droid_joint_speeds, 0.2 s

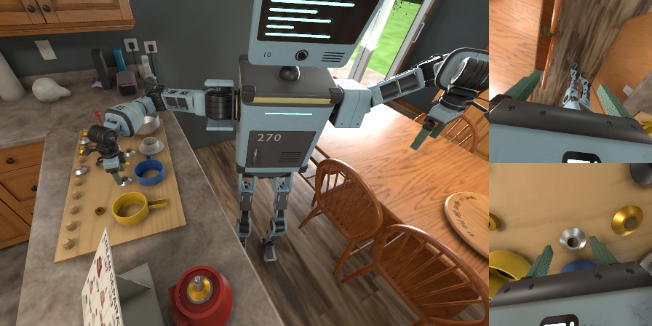R joints 118 131 -109 106 -103 89 54, 101 -670 55, 1 0 -100, -98 -21 -1, 71. L joints 17 116 23 115 128 -104 63, 271 403 388, 0 0 -100, 49 -87 0, 110. Torso joints 513. Base. Camera 801 -232 797, -72 9 -69, 7 100 6

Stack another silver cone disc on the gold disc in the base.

[-0.01, 0.05, -0.20, -0.01, -0.07, -0.20, -0.01, 0.36, -0.01, 0.01, 0.00, 0.00, 0.00, 0.01, 0.00, 0.00, 0.000, 0.000, 0.000, 0.00]
